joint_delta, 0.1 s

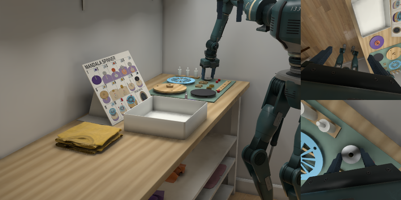R joints 37 110 -113 98 -98 15 95, 54 -640 30, -2 -18 -98, -99 12 0, 55. L joints 128 9 -110 62 -51 97 -132, 506 51 478, 0 0 -100, 0 -100 0, 110. Torso joints 446. Base. Camera 1766 1500 668, -50 -82 -28, -86 52 0

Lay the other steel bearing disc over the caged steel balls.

R496539532539498527494491 L500501500501500500500500 B500500500
